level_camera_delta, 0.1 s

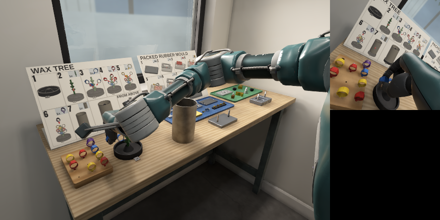R -160 321 496, -24 92 31, -44 -39 81, 0, tips 15 42 124, 16 53 125, 7 44 66, -10 41 58, -21 40 53. Camera 414, 1 41 91, 100 -2 0

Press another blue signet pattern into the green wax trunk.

R529501512516500511500t501512496i503489495m500500498r500501498l500500499
